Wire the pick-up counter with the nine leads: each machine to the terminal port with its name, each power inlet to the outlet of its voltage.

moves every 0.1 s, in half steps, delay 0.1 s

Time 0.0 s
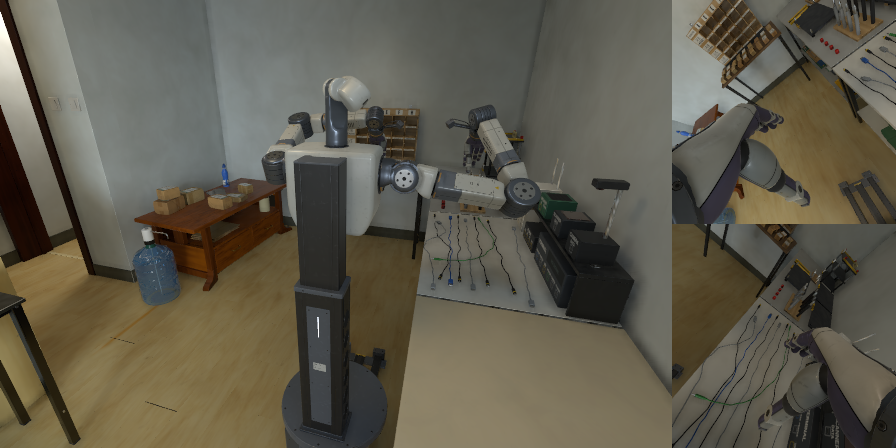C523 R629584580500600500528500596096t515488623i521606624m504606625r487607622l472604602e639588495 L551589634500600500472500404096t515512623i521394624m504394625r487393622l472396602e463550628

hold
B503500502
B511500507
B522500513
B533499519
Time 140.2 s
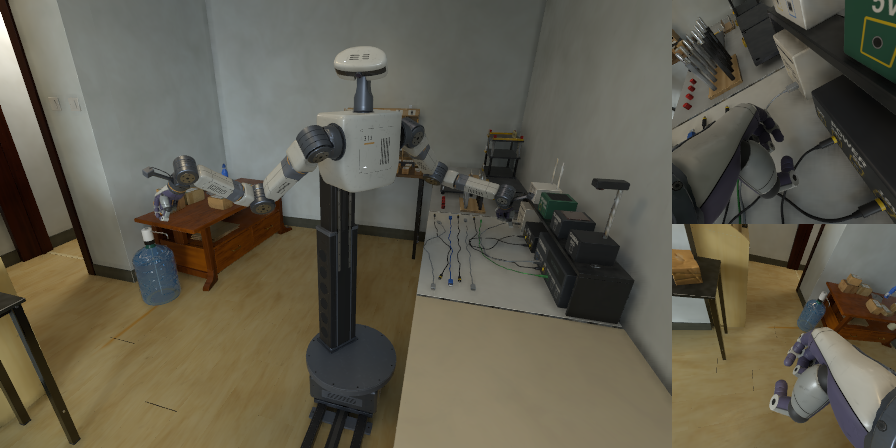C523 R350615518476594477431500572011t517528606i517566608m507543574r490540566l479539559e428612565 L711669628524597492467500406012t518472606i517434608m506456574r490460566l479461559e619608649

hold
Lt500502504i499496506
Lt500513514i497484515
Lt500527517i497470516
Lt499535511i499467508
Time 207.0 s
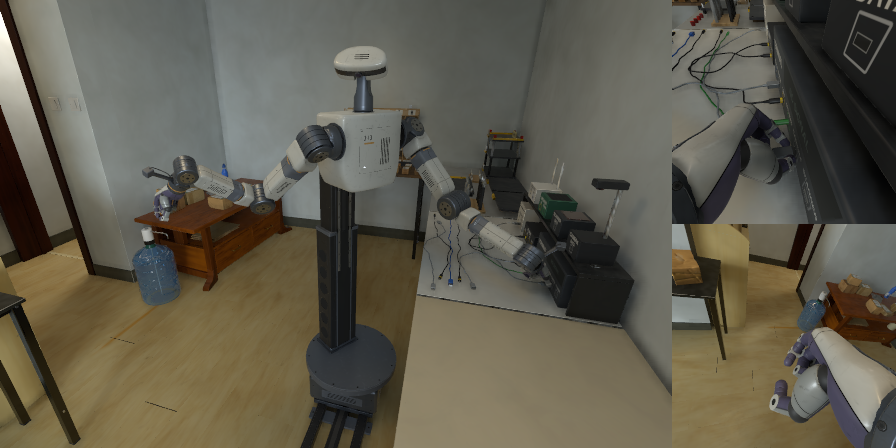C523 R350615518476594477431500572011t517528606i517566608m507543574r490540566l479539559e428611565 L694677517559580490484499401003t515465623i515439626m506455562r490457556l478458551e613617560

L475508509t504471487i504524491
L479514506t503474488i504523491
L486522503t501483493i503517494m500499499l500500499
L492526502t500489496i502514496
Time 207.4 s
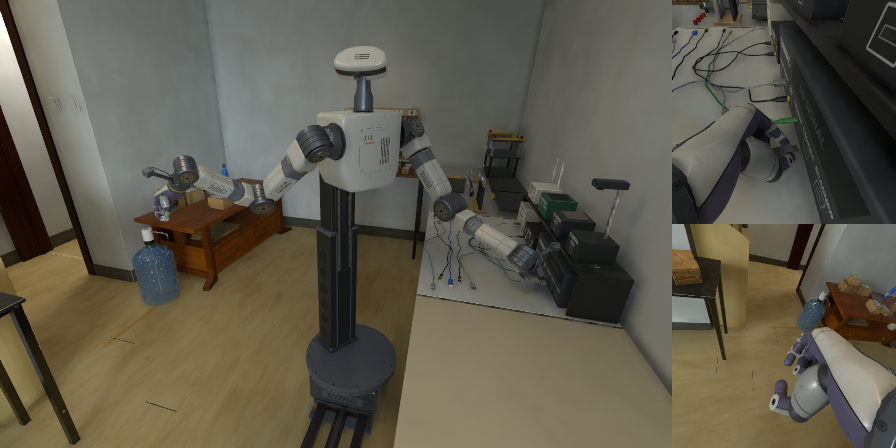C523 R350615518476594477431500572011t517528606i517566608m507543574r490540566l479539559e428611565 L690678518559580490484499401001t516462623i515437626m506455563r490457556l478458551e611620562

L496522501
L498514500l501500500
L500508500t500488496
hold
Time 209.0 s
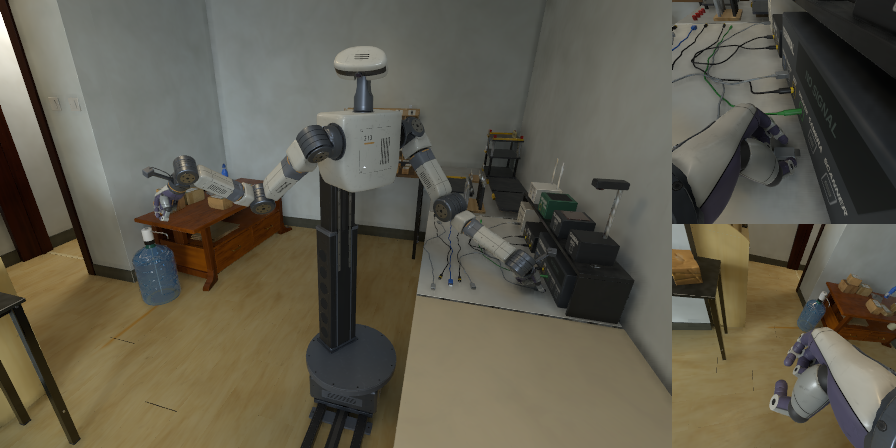C523 R350615518476594477431500572011t517528606i517566608m507543574r490540566l479539559e428611565 L689683519559580490484499401011t514470624i515431626m506455565r490458558l478459553e611619560

L483502508502506498500t501501500i500502499m500499504l500500503
L481500508502506498500m500500502r500500502l500500502
L485500505500504498500m500500502r500500502e493518524
L493500504500502498500m500501503r500500502
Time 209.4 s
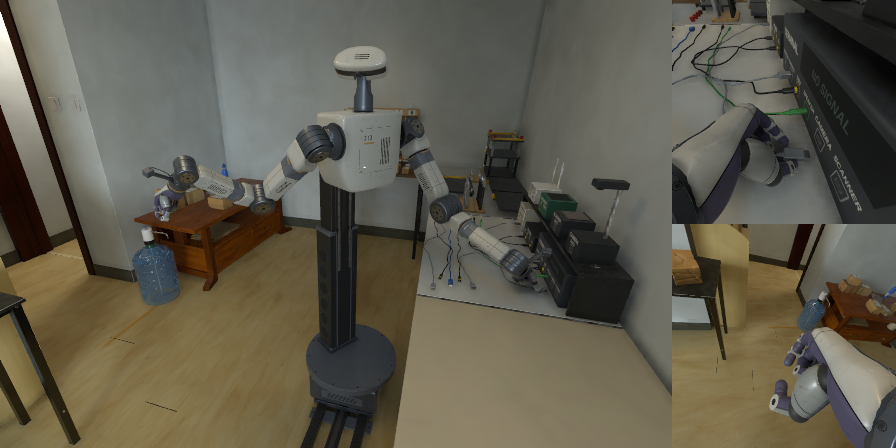C523 R350615518476594477431500572011t517528606i517566608m507543574r490540566l479539559e428611565 L686683520560579488481500402012t515472624i515434625m506456571r490459563l478460557e608623565

Lm500500502r500500502l501500501
Lm500500501
Lm500500501r500501501
Ll500501501
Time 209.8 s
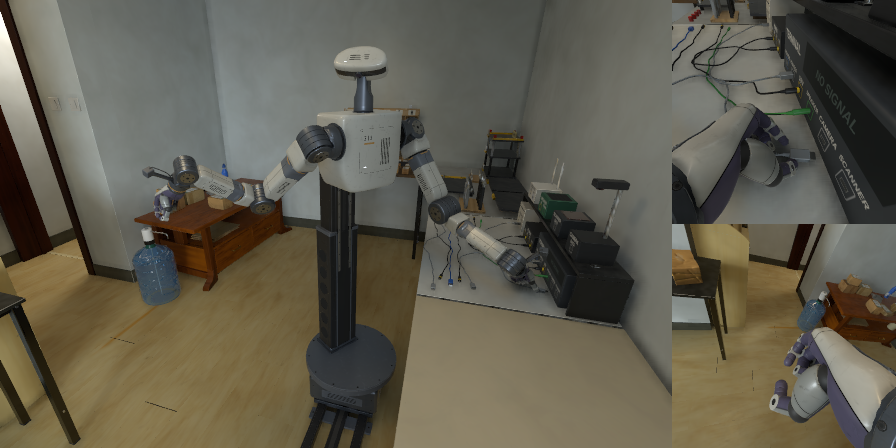C523 R350615518476594477431500572011t517528606i517566608m507543574r490540566l479539559e428612565 L685683520560579488481500402012t515472624i515434625m506456574r490459565l479460559e608624567

L500500500500504500500
L502502500500514500500
L506502499500526500500
L508502498500532500500
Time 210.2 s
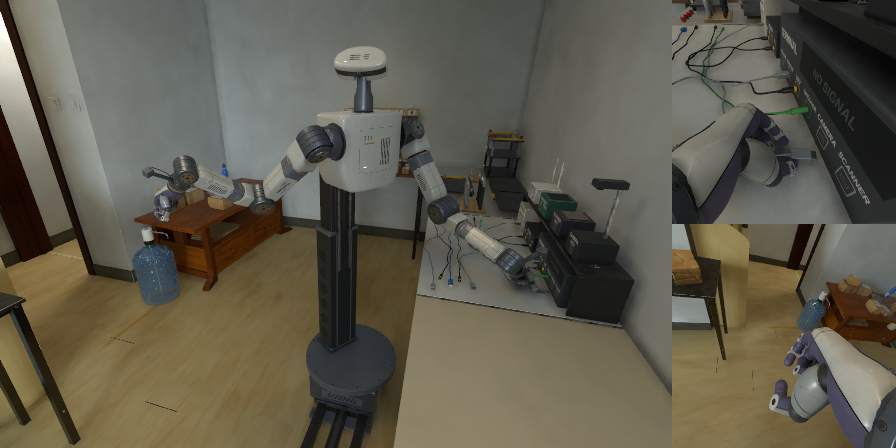C523 R350615518476594477431500572011t517528606i517566608m507543574r490540566l479539559e428612565 L686683520559579482472500404011t515472624i515434625m506456574r490460566l479461560e607626571

L508502500500534500500
L506502501500534500500
L506502499500532498500
L504502499500520498500t499501500
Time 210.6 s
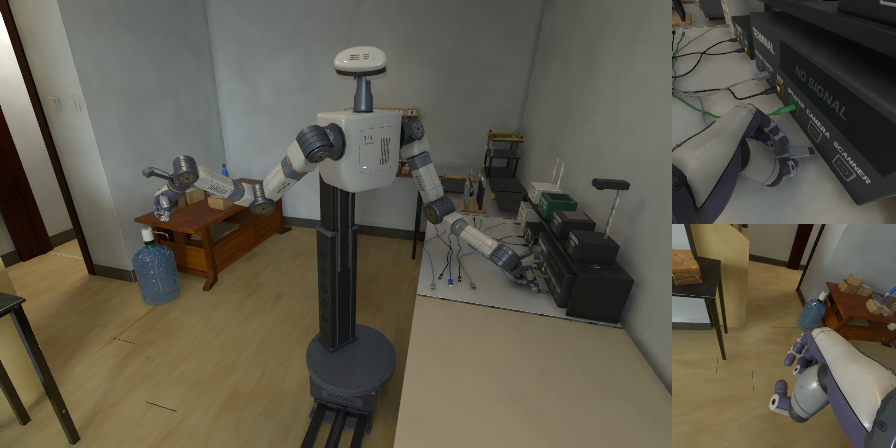C523 R350615518476594477431500572011t517528606i517566608m507543574r490540566l479539559e428612565 L687683519554579471452500412011t516472624i515434625m506456574r490460566l479461560e607629579

hold
hold
Lt499501501
Lt500493499i501507499m500500499r500500499l500500499
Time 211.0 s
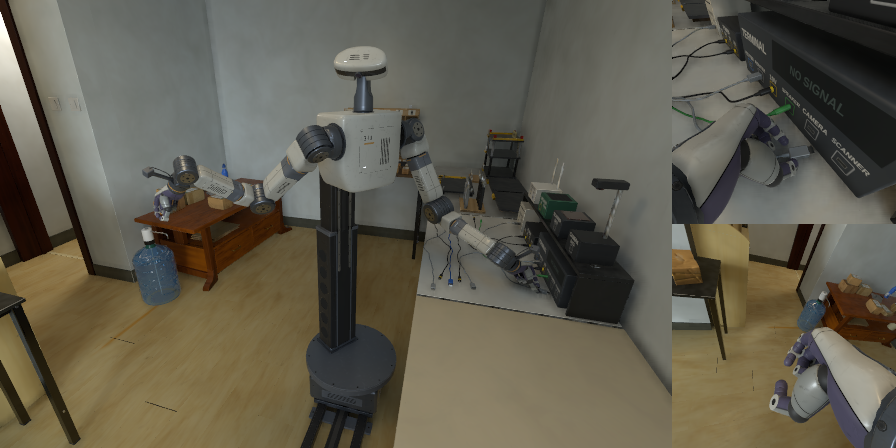C523 R350615518476594477431500572011t517528606i517566608m507543574r490540566l479539559e428612565 L687683519553579467447500415011t516472624i515434625m506456574r490460566l479461560e607630583

Lt500485496i502515496m500500497r500500497l501500497
Lt499501500i500499500m499500500r500500501l501500500
Lt499507501m500500501l500500501
Lt499510502i499491502r500500502
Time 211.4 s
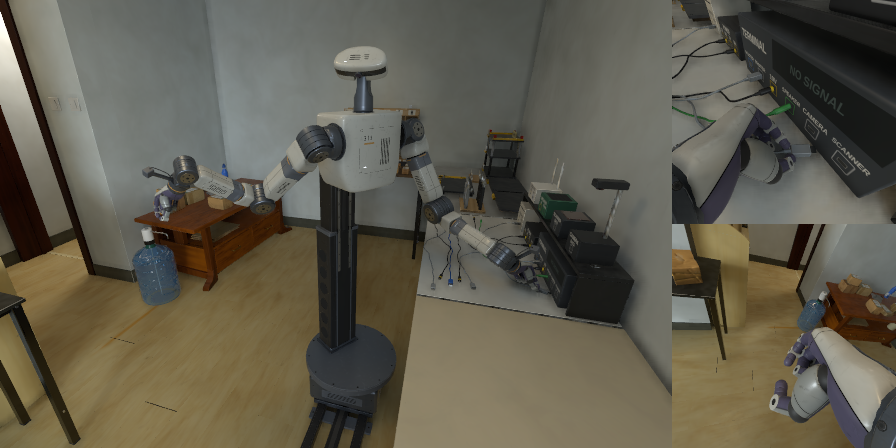C523 R350615518476594477431500572011t517528606i517566608m507543574r490540566l479539559e428612565 L687684519553579467447500415003t516466623i516440624m506456573r490460565l479461558e607630583

Lt499508501i499496501
L501500496500502502500t499506501
L506500491500506502500
L510500488500508500500t499503501
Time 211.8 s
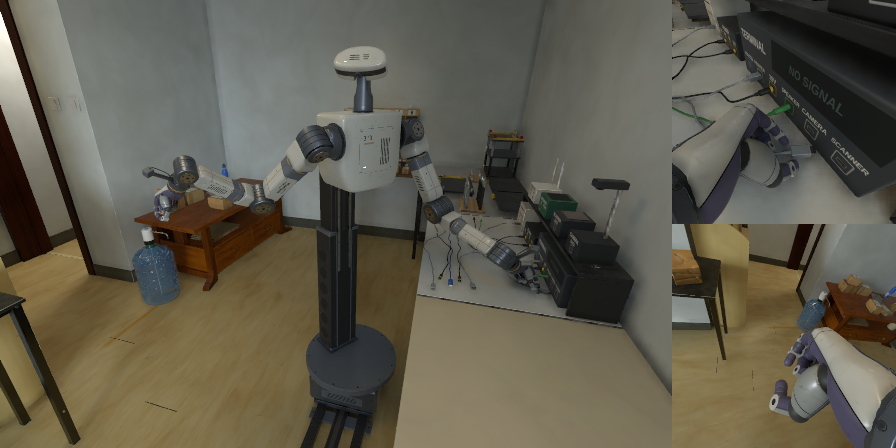C523 R350615518476594477431500572011t517528606i517566608m507543574r490540566l479539559e428612565 L687683518551579466446500416015t515475625i515434625m507456574r490460566l478461559e608630583

L507500493t499501500
Li500501500
Lt499495500i500504500
Lt500494500i501505500
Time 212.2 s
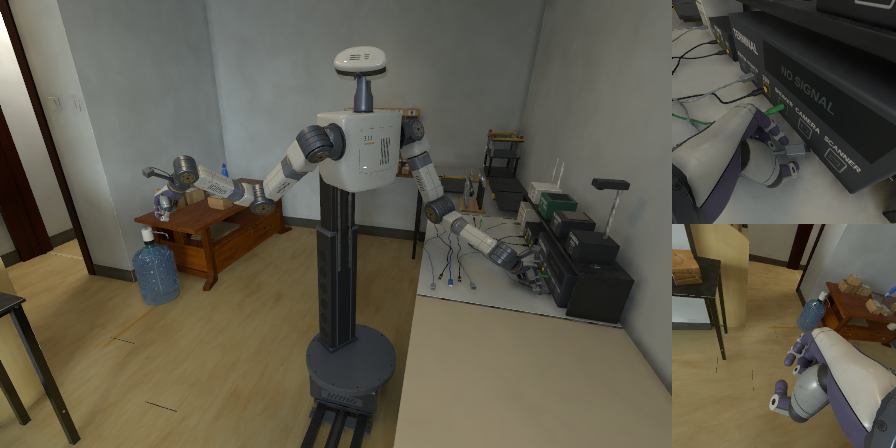C523 R350615518476594477431500572011t517528606i517566608m507543574r490540566l479539559e428612565 L688683517551579465444500417015t515475625i515434625m507456574r490460566l478461559e608630582

Lt500493500i501506500
Lt500493499i501506500
Lt500494500i500504500
Lt500494498i501505498
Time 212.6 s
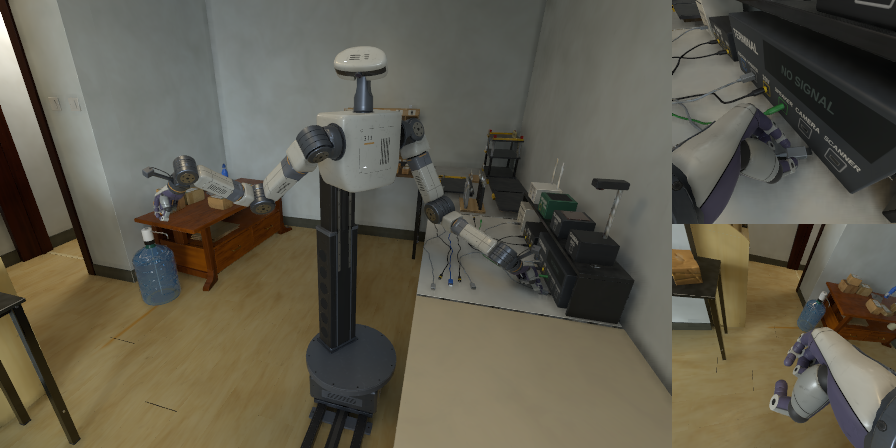C523 R350615518476594477431500572011t517528606i517566608m507543574r490540566l479539559e428612565 L688683517551579465444500417006t515469625i516440626m506456574r490460566l478461559e608630582

Lt501479492i503520491m500500498r500499498l500499498
Lt503468485i506531484m500500497r500500497l501500497
Lt502474490i504524489m500500497r500500497l501499497
Lt501483494i503517493m500500497r500500497l501499497
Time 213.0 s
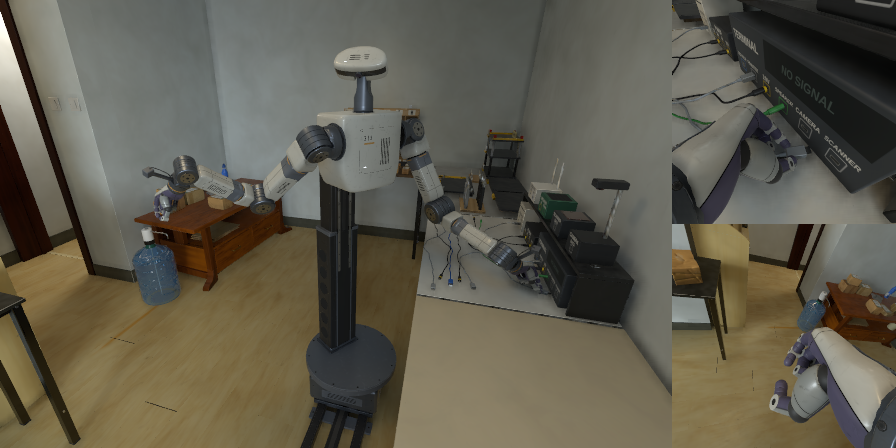C523 R350615518476594477431500572011t517528606i517566608m507543574r490540566l479539559e428612565 L688683517551579465444500417003t515467624i516441625m507456572r490460564l479461557e608630582

Lm500500497r500500497
Lt502483494m500500497r500500497l500500498
Lm500500497r500500497l500500498
hold
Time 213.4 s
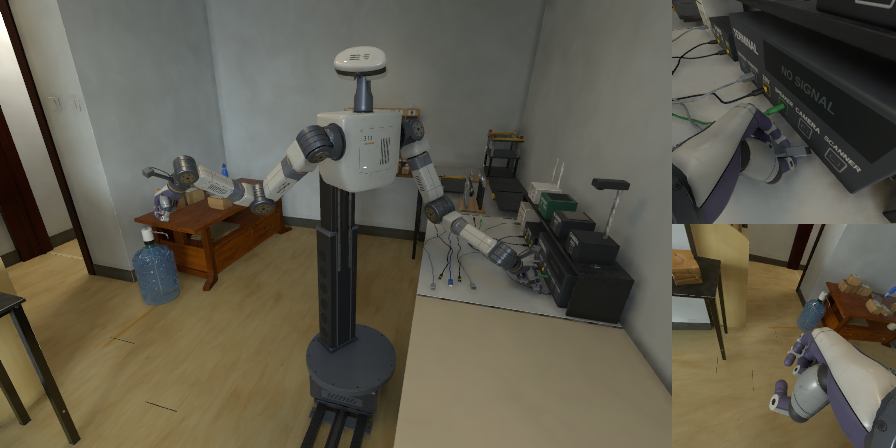C523 R350615518476594477431500572011t517528606i517566608m507543574r490540566l479539559e428612565 L688683517551579465444500417004t515467624i516441625m507456568r491460560l479460554e608630582

L500498500m500500497r500499497l500499498
L498494500
L496490501500494502500m500500497l500499498
L495486503500484502500m500499498r499499499
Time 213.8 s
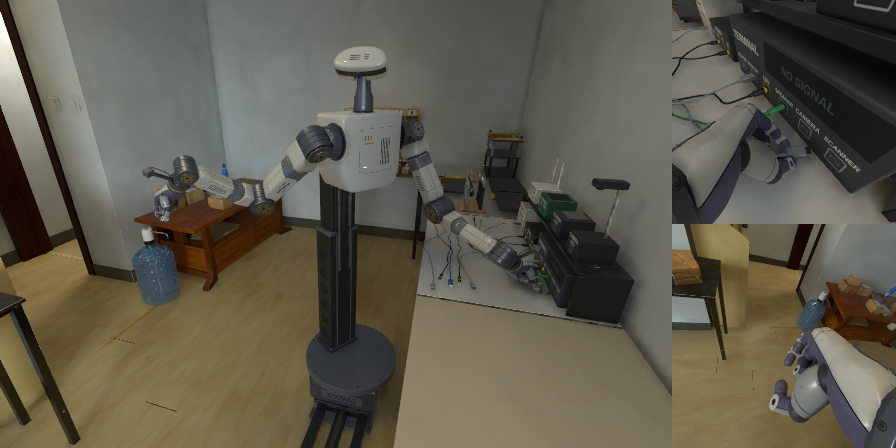C523 R350615518476594477431500572011t517528606i517566608m507543574r490540566l479539559e428612565 L688683517551579466444500417004t515467624i516441625m507456565r491459557l479459552e608630583

L496484501500474500500
L496486503500466500500
L496486503500462502500t503482494m500500499r500499499
L497484505502460502500
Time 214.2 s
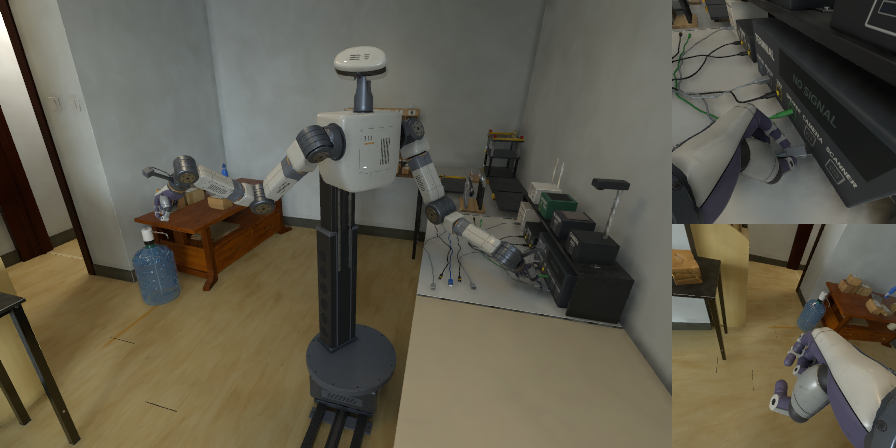C523 R350615518476594477431500572011t517528606i517566608m507543574r490540566l479539559e428612565 L687680518556579476461499408004t515467624i516441625m507455563r490458557l478459551e607629577

L498486502502464502500r500498499
L498488502500470502500t502482494
L498492502500480500500
L498496500500490500500
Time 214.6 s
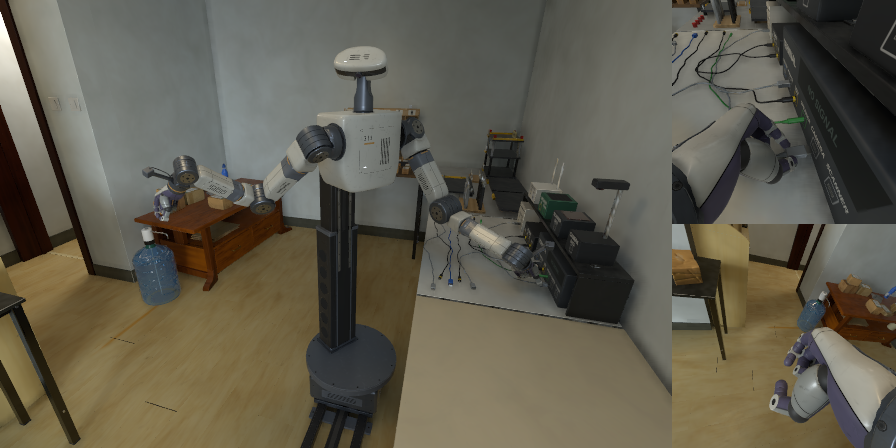C523 R350615518476594477431500572011t517528606i517566608m507543574r490540566l479539559e428612565 L687677519559580490484500401004t516467624i516441625m507455563r490457556l478459551e609623566

hold
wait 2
R500504500
R500512500e500512500 L500498502e506514509
R500524500e500524500 Le506526511
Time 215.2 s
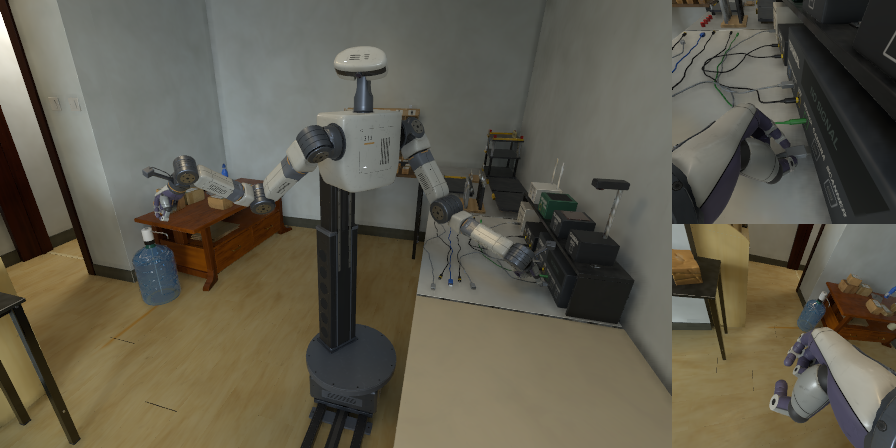C523 R350615518476594477431500572011t517528606i517566608m507543574r490540566l479539559e428612565 L687677519560580492486500401004t516467624i516441625m507455563r490457556l478459551e609622564

R500530500e498532500 Le504538509
R500534500e498534500 L500500498e501540506
R500534500e498536500 Le501538506
R500530500e500532500 L500500500e503534505
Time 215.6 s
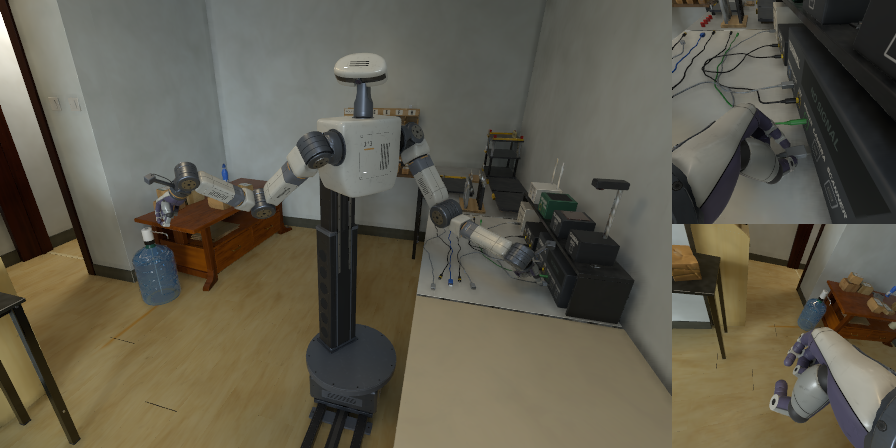C523 R350622518476594477431500572011t517528606i517566608m507543574r490540566l479539559e428619565 L687677520559580492486500401004t516467624i516441625m507455563r490457556l478459551e610631566

R500524500e500524500 Le503524504
R500516500e500516500
R500506500
hold
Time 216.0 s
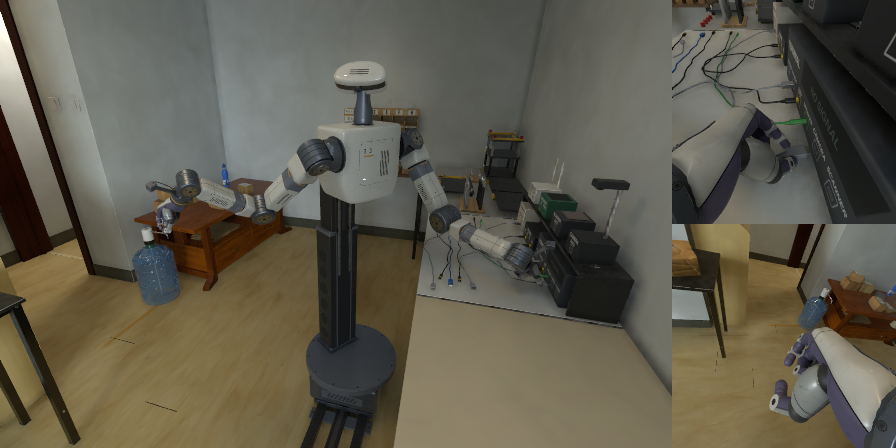C523 R350626518476594477431500572011t517528606i517566608m507543574r490540566l479539559e428623565 L687677520559580491486500401004t516467624i516441625m507455563r490457556l478459551e610634567

hold
hold
hold
L504502499500504500500
L508502498500508498500
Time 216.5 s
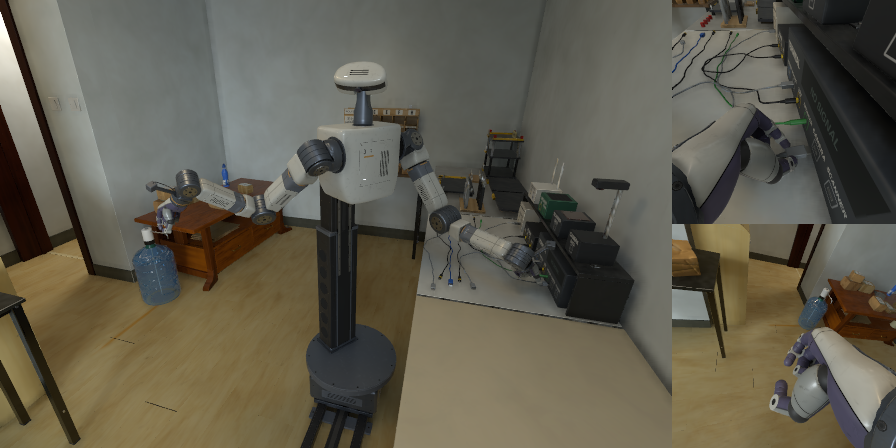C523 R350626518476594477431500572011t517528606i517566608m507543574r490540566l479539559e428623565 L687677520560580492486500401004t516467624i516441625m507455563r490457556l478459551e610635567

L510502498
L510500498
L510500498
L508500498
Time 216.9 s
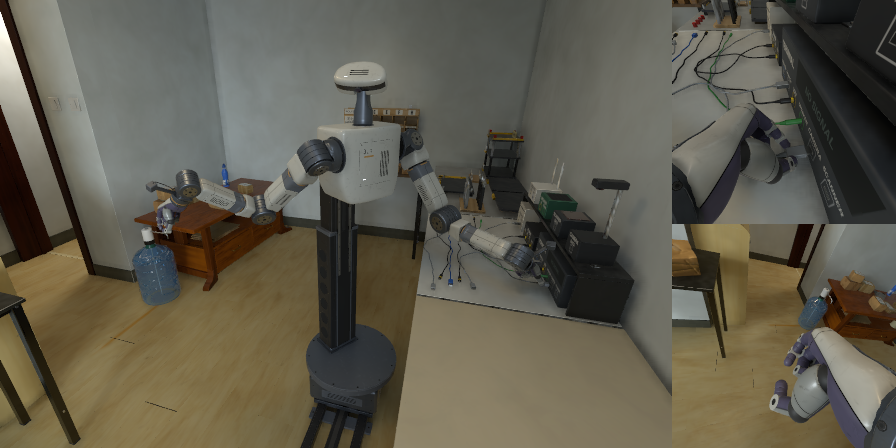C523 R350626518476594477431500572011t517528606i517566608m507543574r490540566l479539559e428623565 L689677519560579489483500402004t516467624i516441625m507455563r490457556l478459551e611634567

L507500496t502480493i504519492
Lt502476491i504523490
Lt503473489i504527488
Lt506470487i503530485
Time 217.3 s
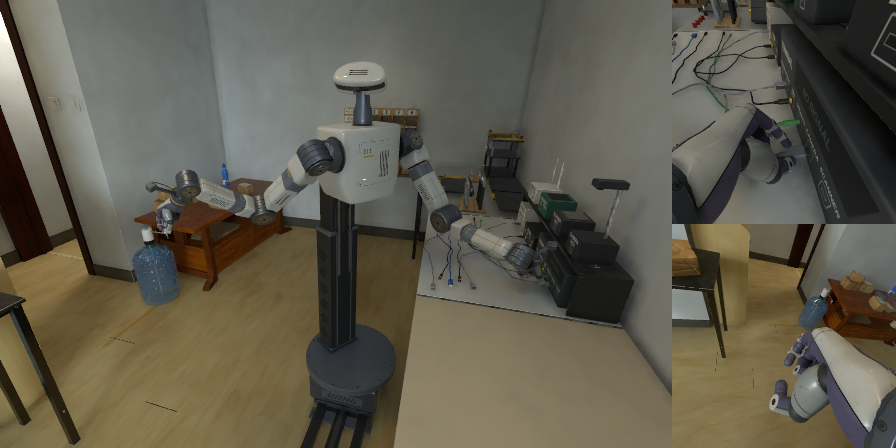C523 R350626518476594477431500572011t517528606i517566608m507543574r490540566l479539559e428623565 L689677519560579490483500401003t513467624i519441625m507455563r490457556l478459551e611634567

Lt509467484i503533481
Lt511473489i503527487
Lt511481493i502519492m500499499r500500499l500499499
Lt511483494i502517493
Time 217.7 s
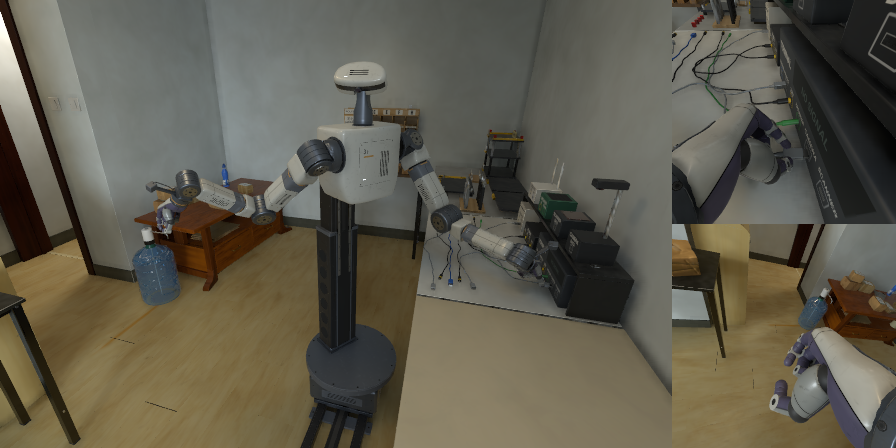C523 R350626518476594477431500572011t517528606i517566608m507543574r490540566l479539559e428623565 L690677519560579489483500402002t510466624i517442625m507455563r490457556l478459551e611634567

Lt510480493i504519492
Lt507476490i504522490m500500501
Lt506474490i504524489r500500501l500500501
Lt506471488i503529486
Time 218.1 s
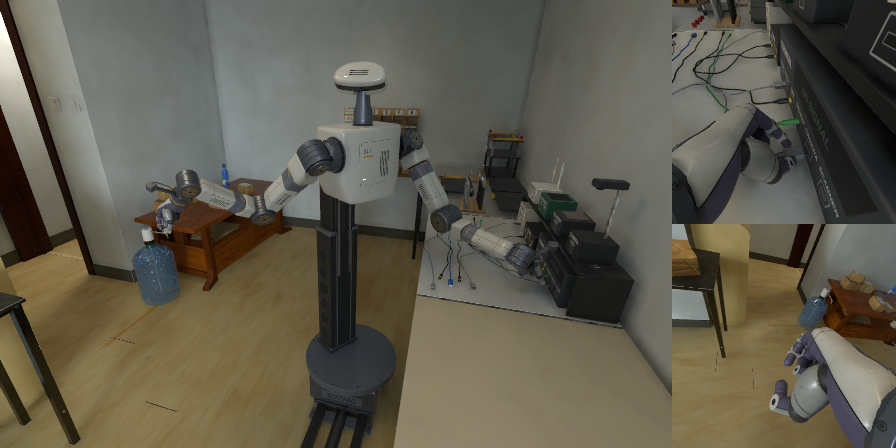C523 R350626518476594477431500572011t517528606i517566608m507543574r490540566l479539559e428623565 L689677519560580489483500402004t515467624i519441625m507454562r490457555l478458550e611634567

Lt506470486i503530484
Lt507466483i506532482
Lt508463481i508535480
L498500502499500494500t507466484i507533482
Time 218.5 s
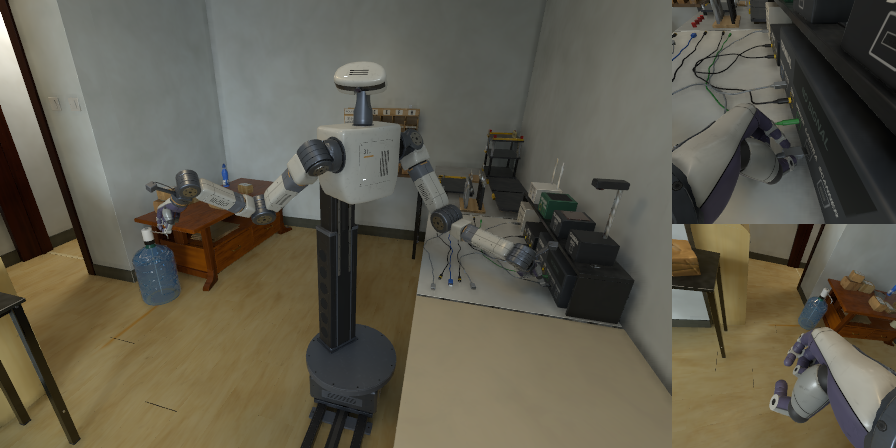C523 R350626518476594477431500572011t517528606i517566608m507543574r490540566l479539559e428623565 L690677519560579489483500402003t515466624i516441625m507454563r490457556l478458551e611634567

L493502504497500486500t506468486i506531484
L489504504494500481500t506470486i506529485
L488504502494500479500t503477491i504522490m500500499r500500499
L490504502493500477500t501486495i502514494l500500499
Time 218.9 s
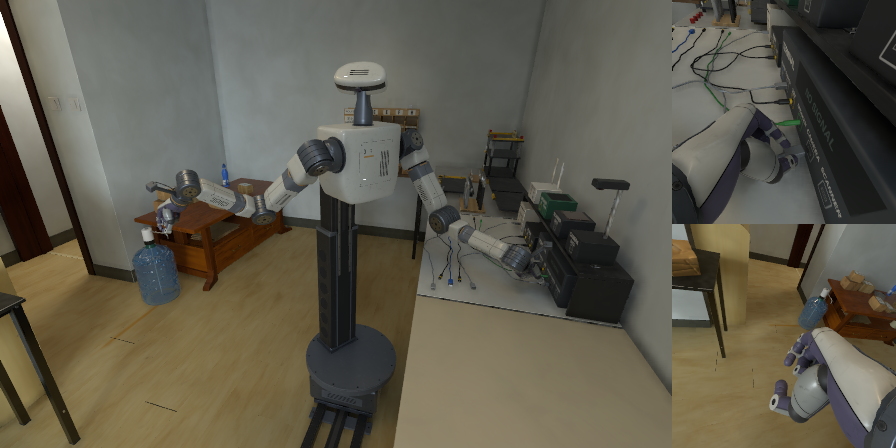C523 R350626518476594477431500572011t517528606i517566608m507543574r490540566l479539559e428623565 L689677519566574488483499402004t518467624i516441625m507454563r490457556l478458551e609636569

L494504501493500477500t500488496i502513495
L498502500494500483500
Lt500488497i502513496l501500500
hold
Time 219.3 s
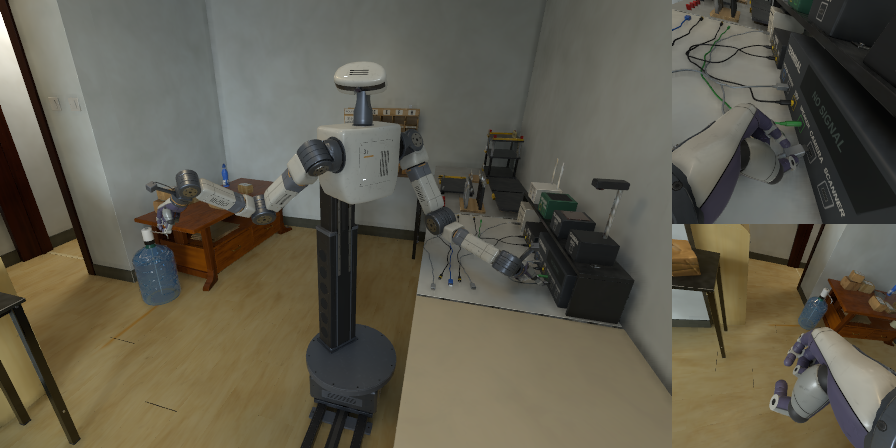C523 R350626518476594477431500572011t517528606i517566608m507543574r490540566l479539559e428623565 L688677519576563485482497402005t518467624i516441625m507454562r490457555l477458550e607638572

hold
hold
L500500502500502500500t500488496i502512496m500500501
L500500502500508500500t500489497i502511497
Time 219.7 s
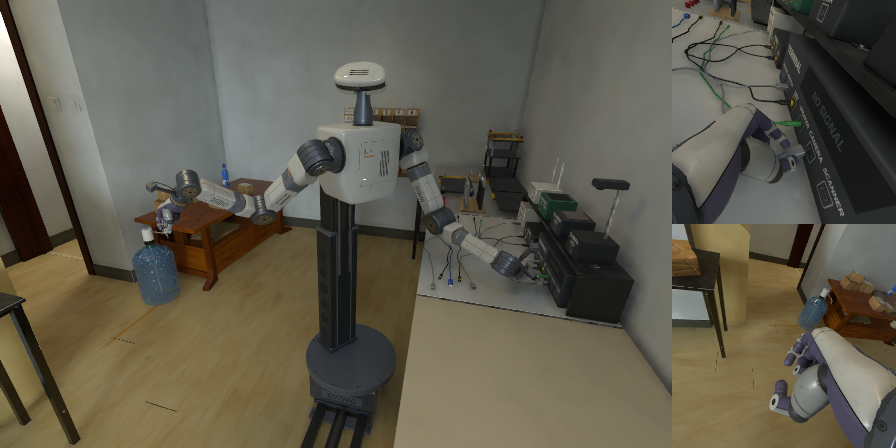C523 R350626518476594477431500572011t517528606i517566608m507543574r490540566l479539559e428623565 L688677519576563484482497402005t517468624i516441625m507455562r490457555l478458550e607638572

L500500502500514500500t500490497i502510497
L502500502500518500500t500491497
L504500501500518500500
L506500499
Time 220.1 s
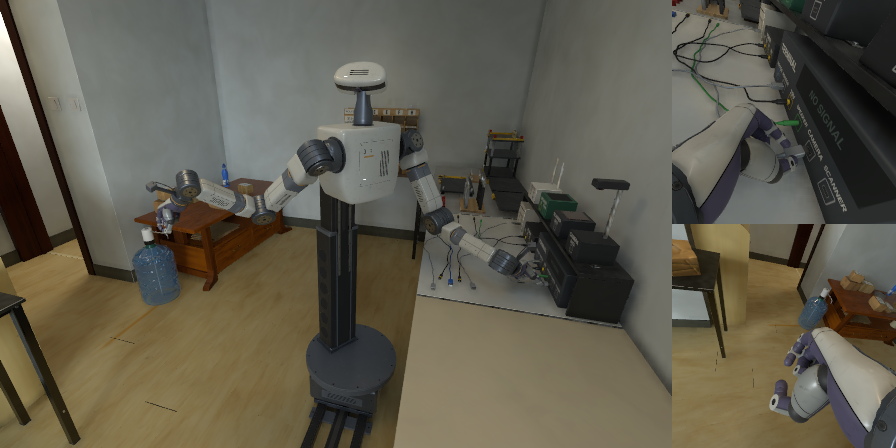C523 R350626518476594477431500572011t517528606i517566608m507543574r490540566l479539559e428623565 L688677519575563478474497403005t517468624i516440626m507455562r490457555l478458550e607640577

L506500499t500491498i501510497
L508500498
L508500498
hold
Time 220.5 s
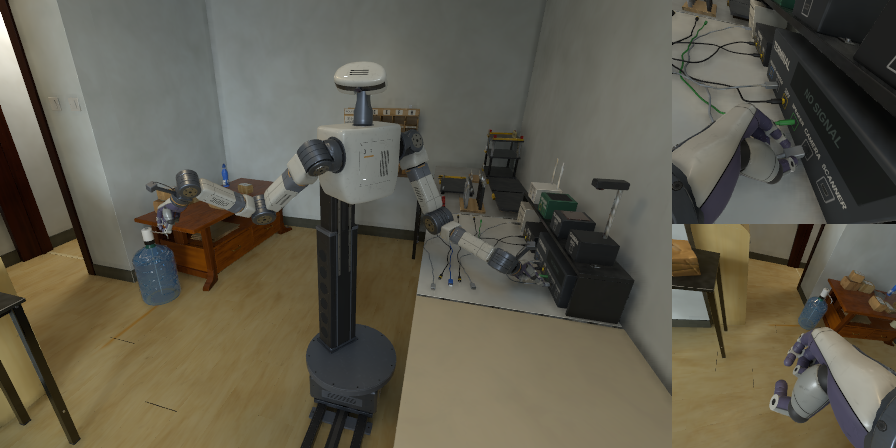C523 R350626518476594477431500572011t517528606i517566608m507543574r490540566l479539559e428623565 L689677519574563475470497405005t516468624i516441625m507455562r490457555l478458550e607641578

Lt502489497i502511496
Lt503487496i502513495r499500501
Lt503485495i503514494
Lt503482494i503516494
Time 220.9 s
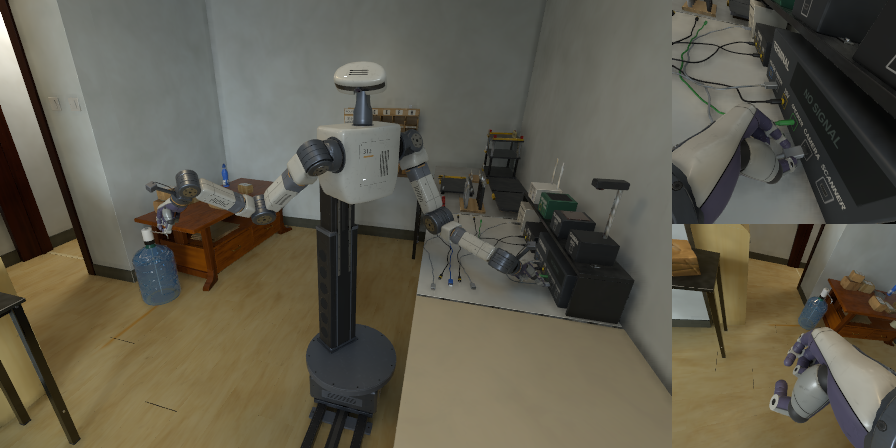C523 R350626518476594477431500572011t517528606i517566608m507543574r490540566l479539559e428623565 L689677519574563475470497405005t515468624i516441625m507455563r490457555l478458550e607640578

Lt504471488i505527487m500501501l500501501
L505500497500498498500t506463481i507535480
L505500495500494498500t506462481i507536479
L507500494500492500500
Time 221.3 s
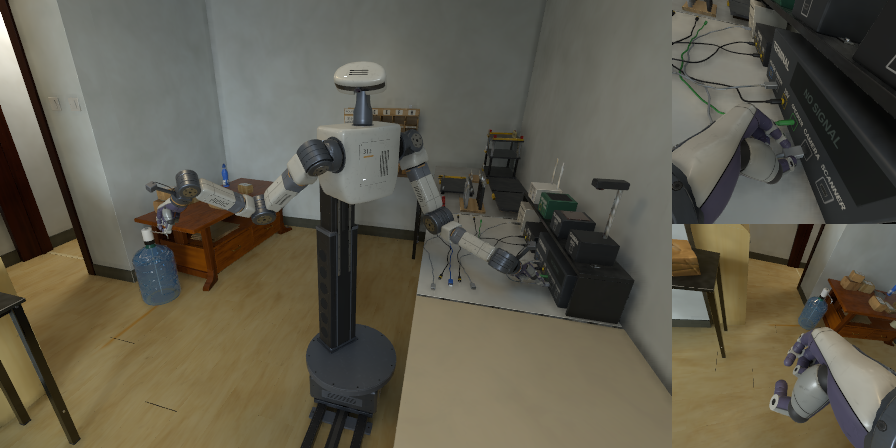C523 R350626518476594477431500572011t517528606i517566608m507543574r490540566l479539559e428623565 L689677519574562475471497404003t515467624i516442625m507455563r489457556l478458551e607640577

L509500494500492500500m500499499
L511500494500492500500
L511500494500494500500
hold
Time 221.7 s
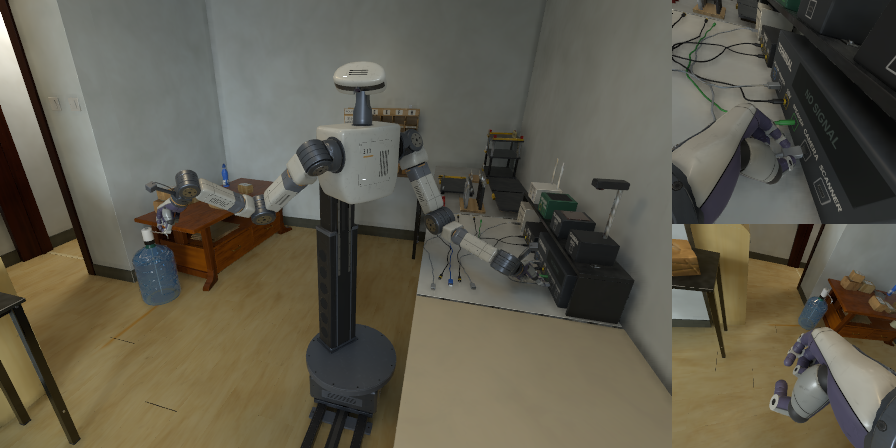C523 R350626518476594477431500572011t517528606i517566608m507543574r490540566l479539559e428623565 L689677519575562479475498403003t514466624i516441625m507455563r489457556l478459551e608639574

hold
L511496496
L513492495
L513496495
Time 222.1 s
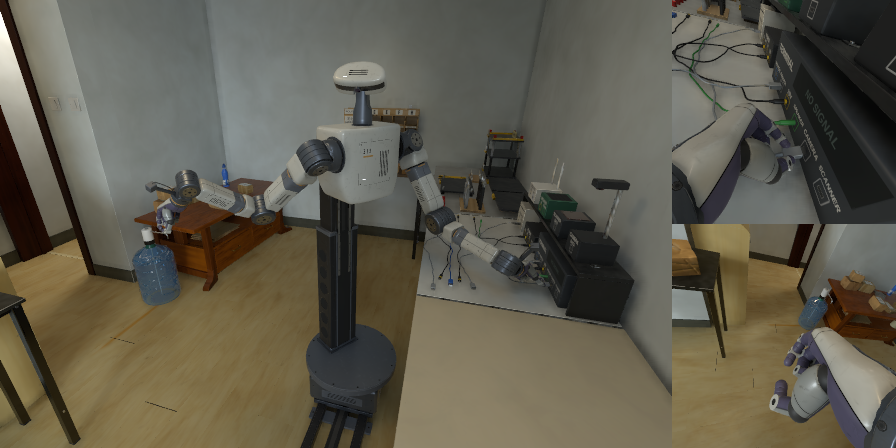C523 R350626518476594477431500572011t517528606i517566608m507543574r490540566l479539559e428623565 L689677518575563480477498403003t513466624i516441625m507455562r489457556l478459551e608639573

L513504495
L513510495
L513510495t510464481
L513504495498500498500
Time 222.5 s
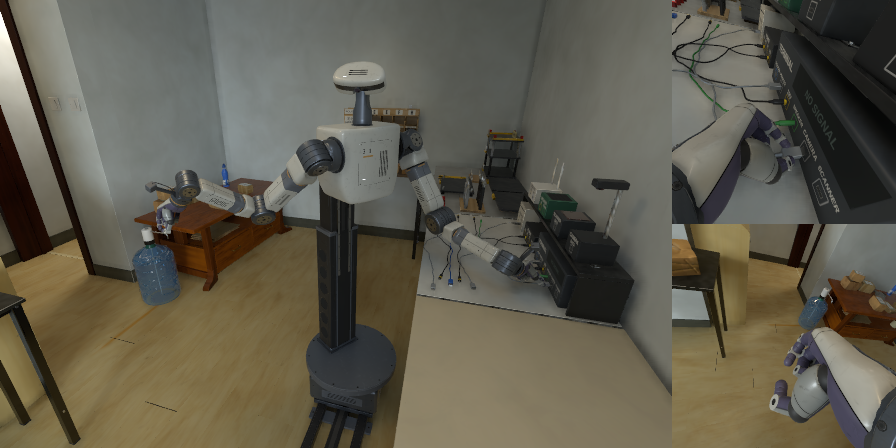C523 R350626518476594477431500572011t517528606i517566608m507543574r490540566l479539559e428623565 L690677518575563481477498403003t512466624i516441625m507455562r489457556l478459551e608638573

L513496495
L513492495
L515492495
L515498495
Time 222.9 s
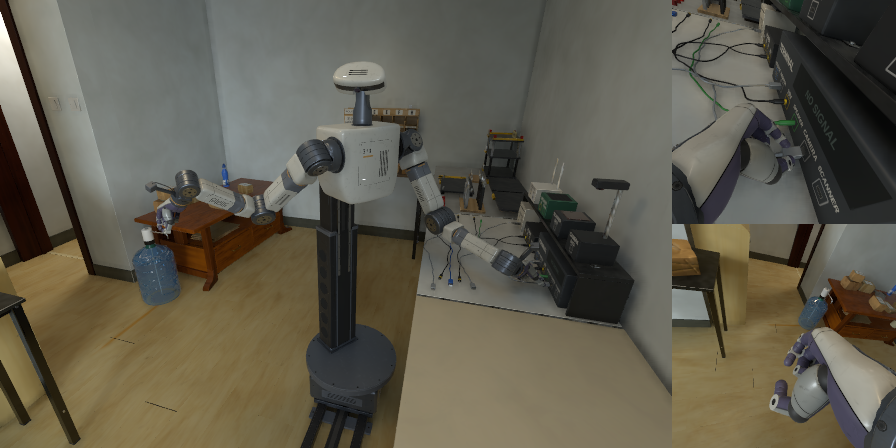C523 R350626518476594477431500572011t517528606i517566608m507543574r490540566l479539559e428623565 L690676518576563480477497403003t513466623i516441625m507455562r489457556l478459551e608638573

L513504495
L513510495t507463481i508537479
L515510495
L515504495
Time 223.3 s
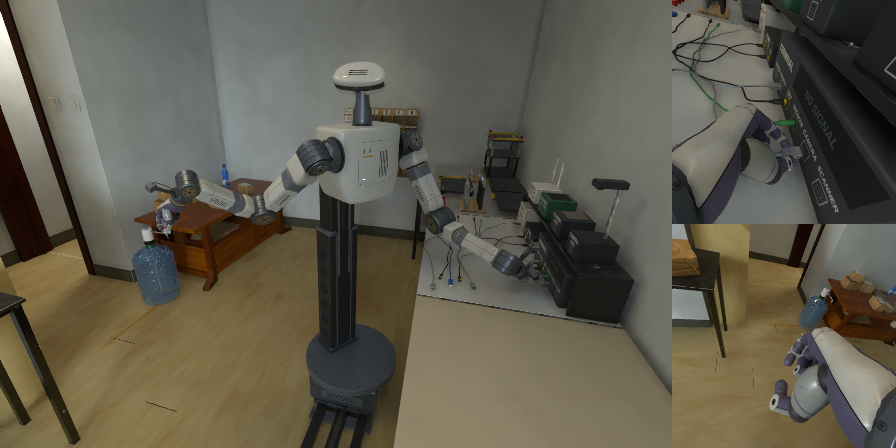C523 R350626518476594477431500572011t517528606i517566608m507543574r490540566l479539559e428623565 L690677518576563480477497403003t513466623i516441625m507455562r489457556l478459551e608638573

L511498496500500500500
L507496496
hold
hold
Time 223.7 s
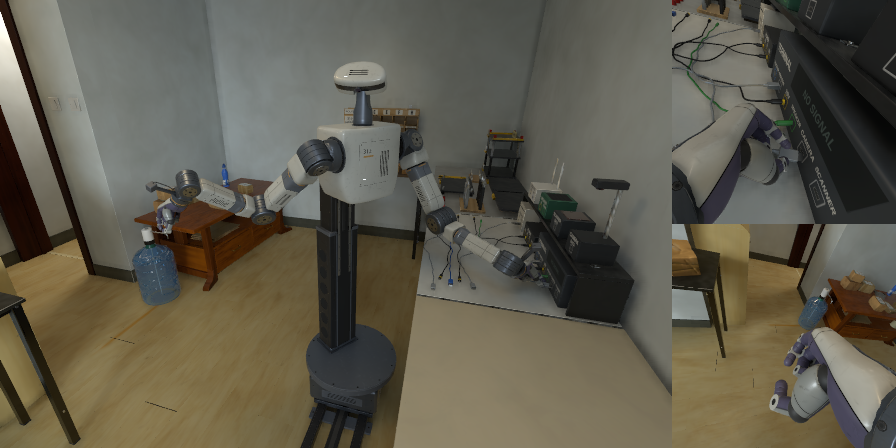C523 R350626518476594477431500572011t517528606i517566608m507543574r490540566l479539559e428623565 L691677518576562481477497403000t504463622i516442625m507455562r489457556l478459551e608638572

hold
L502502500t517468485i506533482r500500499
L496502503t517472488i505530485
L493502504t517474490i504526487
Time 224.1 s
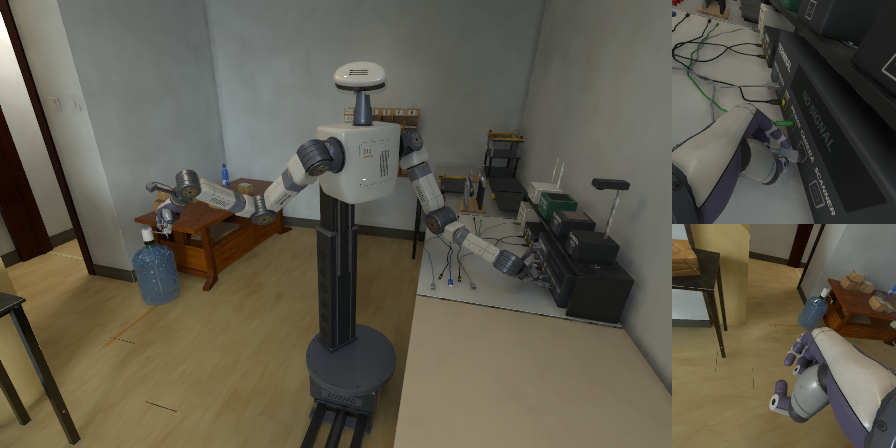C523 R350626518476594477431500572011t517528606i517566608m507543574r490540566l479539559e428623565 L691677518576562480477497403000t504464622i517442625m507455562r489457556l478459551e608638573

L491502504t516478492i503522490
L491502504t514484496i501516494l501499499
L491502504t512484495i501515494
Lt507487496i501511496
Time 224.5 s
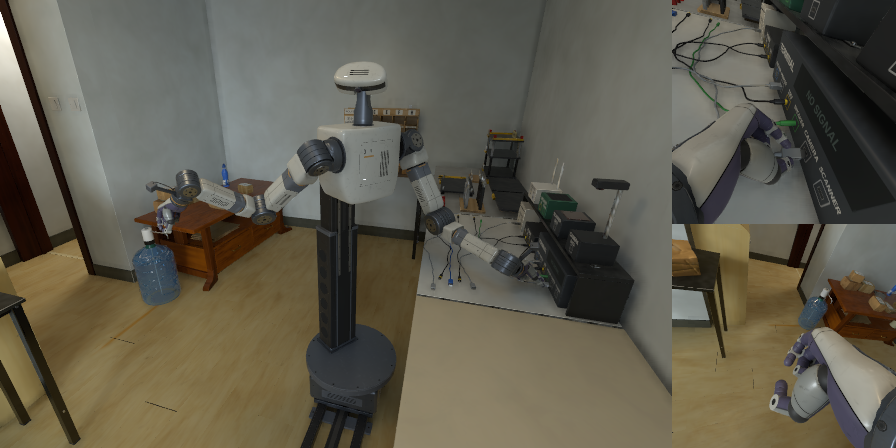C523 R350626518476594477431500572011t517528606i517566608m507543574r490540566l479539559e428623565 L689677519576562480477497403004t512467624i516441625m507455562r490457556l478458551e607639574

Lt501488497i501509498
Lt497497499i500503499
Lt498496499i501505498l500500501
Lt498505502i500497501m499502512r500503510l501503509
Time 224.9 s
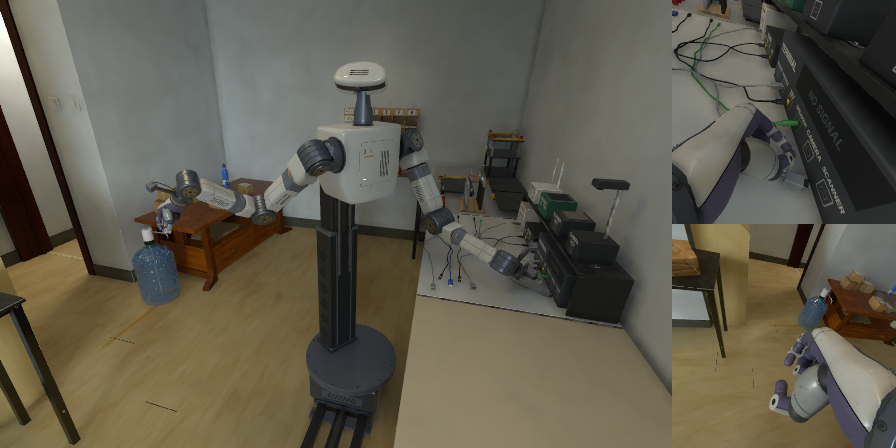C523 R350626518476594477431500572011t517528606i517566608m507543574r490540566l479539559e428623565 L689677519576562480477497403000t518459622i517447624m507455562r490457555l478458550e607640574

Lt498499500i500502500m499502510r500503509l501503508
Lt498504502i499495502m499501508
Lt499505501i499493501m500500502l500500502
L498498498500504502500t499513501i498485501m500500502r500500502l500500502
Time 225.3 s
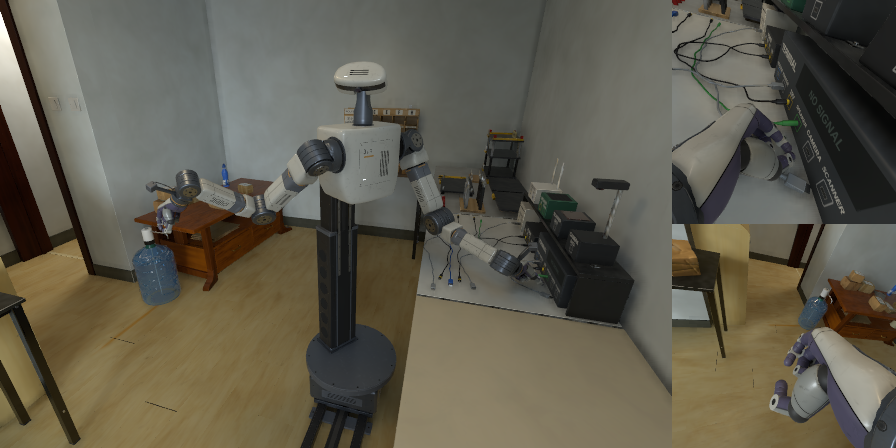C523 R350626518476594477431500572011t517528606i517566608m507543574r490540566l479539559e428623565 L689677519576562480477497403000t515462624i516445625m506457573r490460564l479461558e607640574

L497496496503512504500t500511500
L495494495506522507500
L491490494506530509500
L488488492508534511500
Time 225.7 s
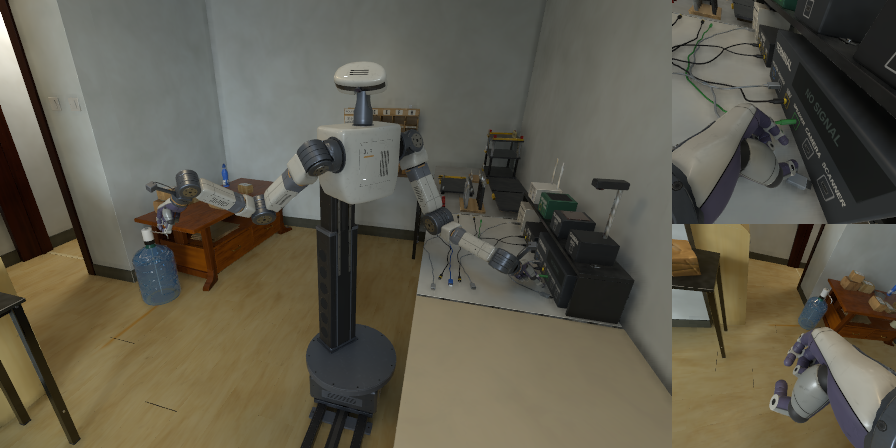C523 R350626518476594477431500572011t517528606i517566608m507543574r490540566l479539559e428623565 L688677518572565476469498405014t515474624i515433625m506457574r490460566l478461560e606641577

L488488490508538511500
L490492490508538511500
L490494490508538511500
L489494488508538511500
